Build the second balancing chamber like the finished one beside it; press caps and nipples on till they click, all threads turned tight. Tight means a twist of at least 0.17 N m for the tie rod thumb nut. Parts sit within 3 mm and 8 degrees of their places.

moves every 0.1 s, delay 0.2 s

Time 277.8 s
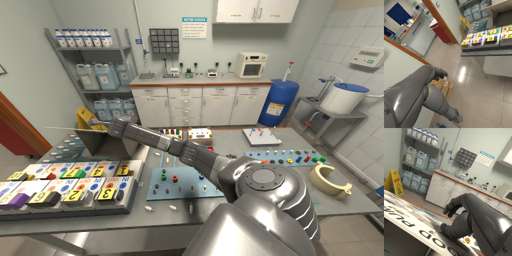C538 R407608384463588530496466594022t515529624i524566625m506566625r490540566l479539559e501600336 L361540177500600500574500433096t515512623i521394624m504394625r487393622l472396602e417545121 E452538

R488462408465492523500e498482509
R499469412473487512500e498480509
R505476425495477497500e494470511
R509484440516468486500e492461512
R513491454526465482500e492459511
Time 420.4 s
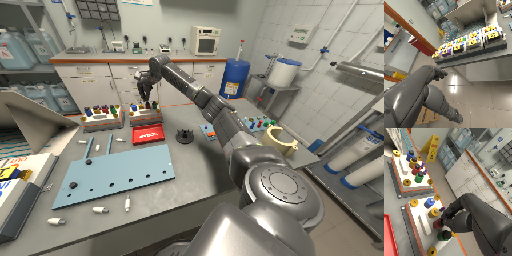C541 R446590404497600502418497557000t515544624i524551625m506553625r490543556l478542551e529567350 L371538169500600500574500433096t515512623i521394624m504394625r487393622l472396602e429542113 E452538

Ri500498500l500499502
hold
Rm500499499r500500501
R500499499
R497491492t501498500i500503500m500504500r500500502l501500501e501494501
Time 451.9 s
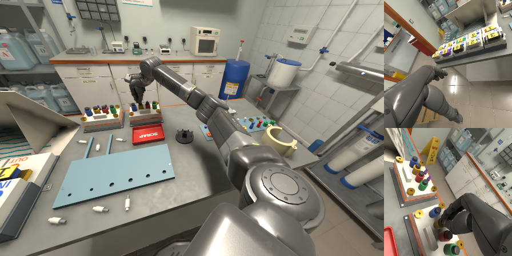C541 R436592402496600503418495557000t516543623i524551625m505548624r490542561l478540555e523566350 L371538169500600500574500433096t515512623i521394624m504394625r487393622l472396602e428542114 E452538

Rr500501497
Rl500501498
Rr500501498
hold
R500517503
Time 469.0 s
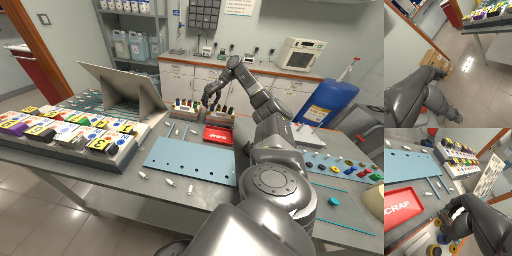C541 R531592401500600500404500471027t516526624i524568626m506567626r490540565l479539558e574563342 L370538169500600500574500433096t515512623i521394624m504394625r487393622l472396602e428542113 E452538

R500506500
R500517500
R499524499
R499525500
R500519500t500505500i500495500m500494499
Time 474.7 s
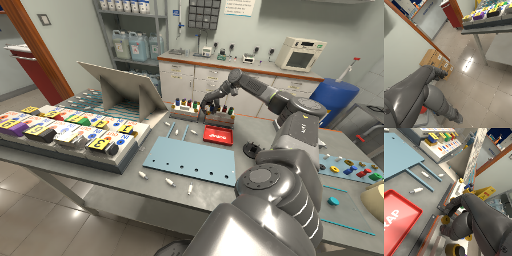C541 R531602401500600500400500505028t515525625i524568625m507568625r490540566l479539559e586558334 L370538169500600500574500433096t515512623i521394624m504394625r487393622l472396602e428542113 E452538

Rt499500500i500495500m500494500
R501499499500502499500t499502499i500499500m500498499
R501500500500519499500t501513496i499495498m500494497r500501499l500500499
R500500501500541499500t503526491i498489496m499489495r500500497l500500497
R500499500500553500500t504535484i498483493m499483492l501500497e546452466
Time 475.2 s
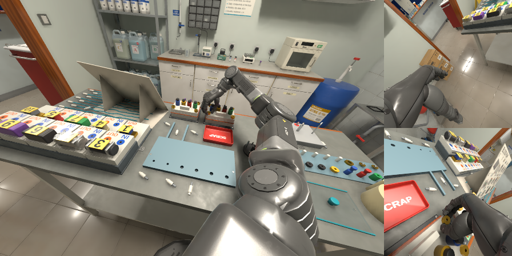C541 R532602401500600500404500473020t515528625i524562625m507563626r490540566l479539559e577565340 L370538169500600500574500433096t515512623i521394624m504394625r487393622l472396602e428542113 E452538

R500498499500555501500t504532486i498484494r500500497
R500499500501551501500m499482492r500500497l501501498
R500499500501543500500m498481491r500500497l501501498
R500499501500538500500i497487495r500500497l500500498e502468489
R500498501500529500500t508528487i497488495m498482491r500500497l500500498
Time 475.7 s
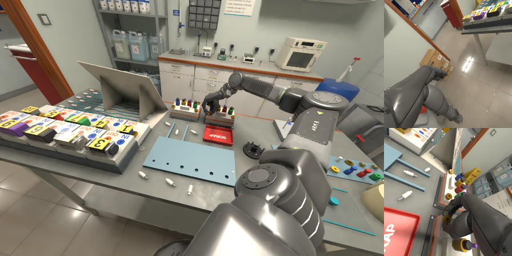C541 R532603401501600499415501553013t513534623i525559624m507563625r490540562l479540556e594546326 L370538169500600500574500433096t515512623i521394624m504394625r487393622l472396602e428542113 E452538

R499498501501515500500t509525489m500483492l500500498
Rt509523491i496489496m500484493r500501497l500501498
Rm500485493l500501498
Rt509522491i497490496
Rt509520492i498490496m500487494
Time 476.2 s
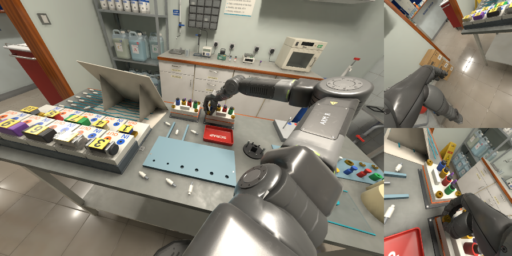C541 R532602400500600500442500582012t511535623i525559624m506563625r490540558l479540553e595536323 L370538169500600500574500433096t515512623i521394624m504394625r487393622l472396602e428542113 E452538

Rt504510497i499495498m500493497
R500498502500500500500t499500500i499500500m501500500l500500501
R499499502t499499500i499501500m500501500
R499499502500499500500t500499500i500502500m500502500
Rt501499500i500502500m500502500
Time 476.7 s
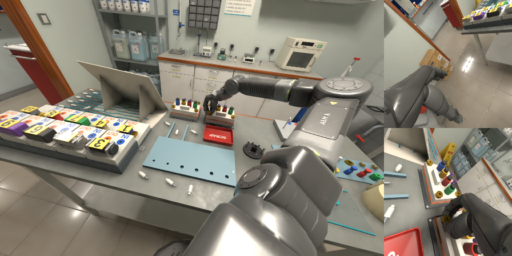C541 R532602401500600500442500582015t511532624i524561625m506564625r491541557l478541552e595536323 L370538169500600500574500433096t515512623i521394624m504394625r487393622l472396602e428542113 E452538

Rt501498500i500503500m500503500
Rt502494500i499506500m500504500r500499504l501498502
Rt503494500i499506500m500502500l501498503
Rt502496500i500503500m501501500r500500507l500499502
Rl500501504
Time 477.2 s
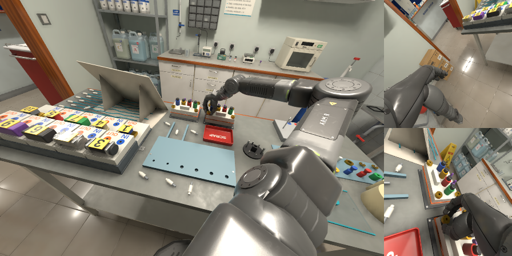C541 R532602401500600500441500581024t513528624i524566625m505568625r491540559l479540553e595537324 L370538169500600500574500433096t515512623i521394624m504394625r487393622l472396602e428542113 E452538

R499500500500491500500t501500501r499501504l500500503
R499500500500477499500i500500501r499500504l500500503
R499500501500468500500l500500502
R499500501499461500500r500500501
R499500501500455500500l500500501
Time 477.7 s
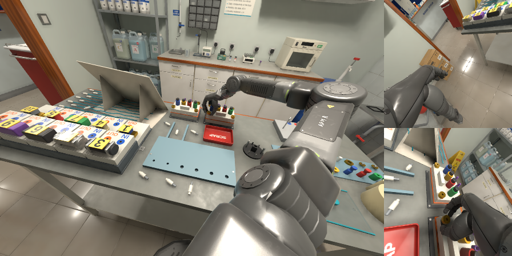C541 R532602401501600500426500567028t515525625i524569625m506568625r490540566l478539558e595539324 L370538169500600500574500433096t515512623i521394624m504394625r487393622l472396602e428542114 E452538

R498500501500449500500
R499500501500446500500e460548532
R500501500500451500500t500505500i500495500m500496500
R499499500500471499500t500506500i500493500m500495500
R500500499t500506500i500493500m500495500
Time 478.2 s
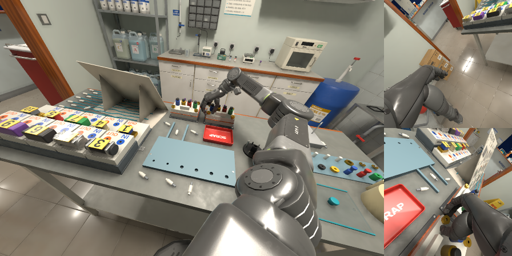C541 R531602401499600500401499488028t515525625i524568626m506568625r490540567l478540559e585560335 L370538169500600500574500433096t515512623i521394624m504394625r487393622l472396602e428542113 E452538

R501499499t500500499i500495499m500495500
R501500499500508499500t500507498i499497499m500498499r500500499
R501500500500529500500t502517494i498493497m499494497r500500497l501500498
R501499500500547500500t503527490i498489496m499490495
R500498500500554500500t505533485i497484493m499485492r500500497l501501497
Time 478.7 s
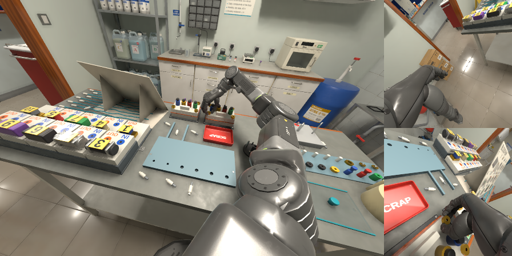C541 R532603401500600500402500480017t515530624i524560625m506562625r490540566l478540559e578564339 L370538169500600500574500433096t515512623i521394624m504394625r487393622l472396602e428542113 E452538

R500498500501554500500m499482491r500500497
R499498501501548500500t509530487r500500497l500500498
R500498502501541500500t511529487r500500497l500500498e506468486
R500498503501536500500t513528487r500500497l500500498
R501498503501524500500t514527489i498488495m501483492l500501498
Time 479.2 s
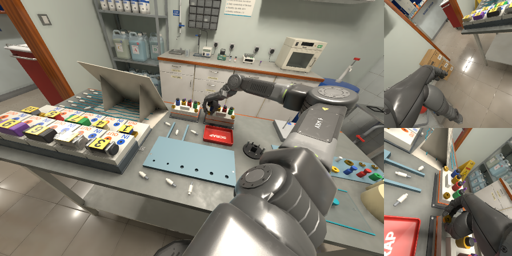C541 R532603400501600499423501563011t508535622i523558624m505563625r490540561l479540555e595543326 L370539169500600500574500433096t515512623i521394624m504394625r487393622l472396602e428542114 E452538

Rt515525490i498489496m501484493r500501497l500501498
Rt516523491i498490497l500501498
Rt516522492i497492497m499486494r500501498l500501498
R501498502t516519493m498488495r500501499
Rt509511497i498496498m499493497
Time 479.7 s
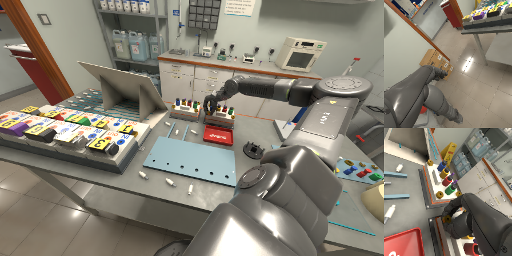C541 R532603400500600499442501581011t508535623i525557624m507564625r490541557l478541552e594536324 L370539169500600500574500433096t515512623i521394624m504394625r487393622l472396602e428542113 E452538

Rt500501500i500499500m500499500r500500501l500499501
R500498503501500500500t499500500i500501500m501500500
Rt500499500i500501500m501501500
R500499503500500500500t501499500i500502500m500502500
Rt501498500i500503500
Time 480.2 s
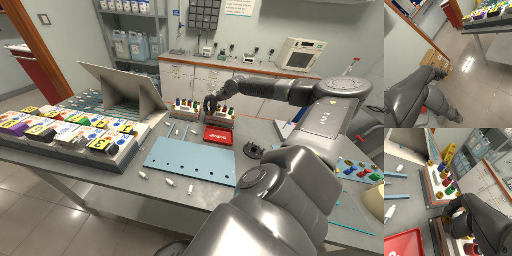C541 R531603401500600500441500581015t507532623i525559625m507565626r490541558l478541552e594536324 L370539169500600500574500433096t515512623i521394624m504394625r487393622l472396602e428542113 E452538

Rt503493500i500508500m500505500r500500502l501500502
Rt506493501i500509500m500503500r500499504l500500503
Rt505495501i499507501m500501500l500500503
Rt504499501i499502501m499499500l500500503
Rr500500503l501498504
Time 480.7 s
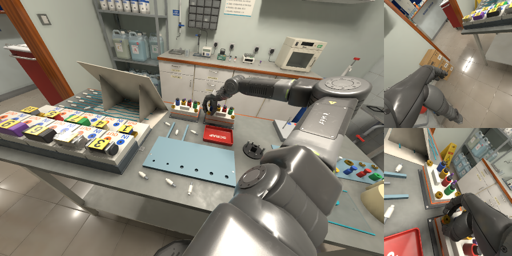C541 R531602401500600500442500581028t512526624i525568625m507570626r490541561l478541554e594536324 L370538169500600500574500433096t515512623i521394624m504394625r487393622l472396602e428542113 E452538

Ri499499500
R499500501500499500500t501500500
R500500501500488500500r500500503l500500501e503512501
R500500501500474499500e504527504
R499500500500465500500
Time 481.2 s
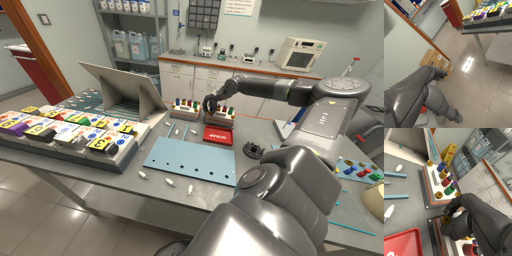C541 R531602401500600500440500580028t515525624i524568626m506569626r490540564l479539559e594536324 L370538169500600500574500433096t515512623i521394624m504394625r487393622l472396602e428542113 E452538

R498500500500459500500
R499500501500454500500
R498500501500449500500
R499500501500447500500e457542534
R500500500500454499500t500505500i500494500m500494500
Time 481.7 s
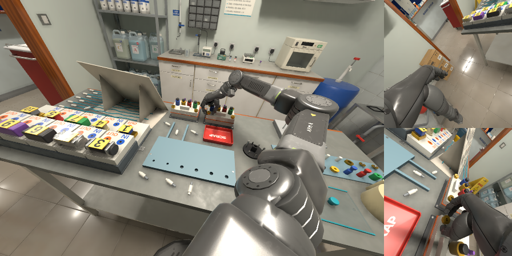C541 R531602401500600500402500522028t515525624i524568626m506569626r490540566l478539559e592551330 L370538169500600500574500433096t515512623i521394624m504394625r487393622l472396602e428542113 E452538

R499499499500475499500
R501500499t500505500i500494500m500494500
R502499499500501499500t500502499i500498499m500499499
R501499499500512499500t501513496i499494498m500495497r500500498l501500499
R500500500500533499500t503523492i498490496m500489495r500500497l501500497
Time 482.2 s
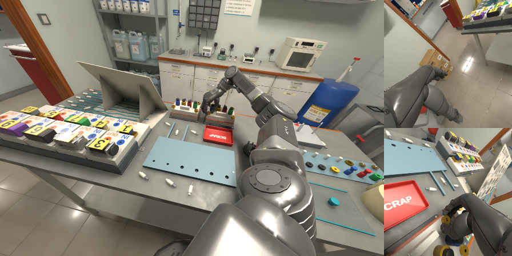C541 R532602401500600500404500471018t515529625i524562626m506563626r490540566l478539559e577564340 L370539169500600500574500433096t515512623i521394624m504394625r487393622l472396602e428542113 E452538

R500499500500549500500t503520493m500490496
R500499500501555500500t504521492i498490496m499489495r500500497l501500497
R500499501501554500500t508526489i498487495m499486493r500500497l500500498
R500499501501546500500t511528488i498486495m498483492l500500498
R501499503501540500500t512529487m498481491r500500497l500500498
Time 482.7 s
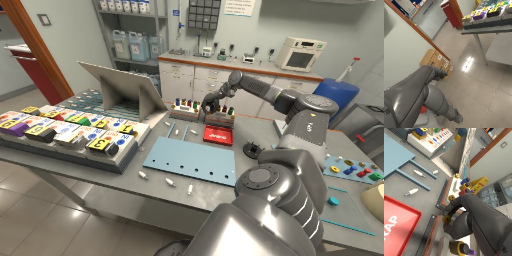C541 R532603401501600499408501539014t508533623i523560624m507564625r490540563l479539556e592551330 L370539169500600500574500433096t515512623i521394624m504394625r487393622l472396602e428542114 E452538

R501499504501534500500i498490496m498480490l500501498
R501498503501521501500t512528487i497490495r500500497l500501498
Rt514527488m501481491l500501498
hold
Rt516526489i497492497m501482492r499501499l500501499
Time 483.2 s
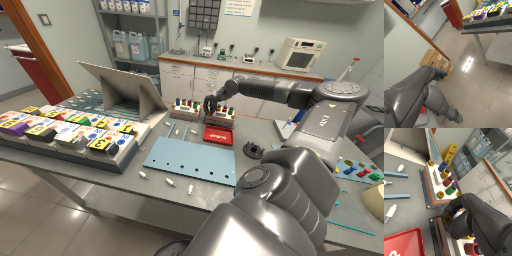C541 R531603400500600499442500581010t508535622i524556623m504564625r491540559l479540553e595539324 L370539169500600500574500433096t515512623i521394624m504394625r487393622l472396602e428542114 E452538

Rt515523490m501483492
Rt508512497i499496499m500491497
R501499504t499500500i500499500m499500500r501499501l500499500
R500499504500500499500t500499500i500500499m499500500
R500499504500499499500t500499500i500502500m499501500
Rt501499500i500503500m499502500
Rt501498500i500504500m500503500
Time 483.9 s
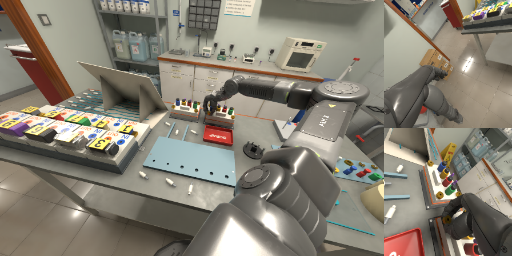C541 R531603401500600499442501581013t506533622i525557623m505565626r491540558l478540552e595539324 L370539169500600500574500433096t515512623i521394624m504394625r487393622l472396602e428542114 E452538

Rt505494501i500508501m501504500r499500503l501499503
Rt508493501i500509501m502501499
Rt506495501i498508501l500501504
Ri499503501m501500500r500501504l500500504
Rt501500501r500501505
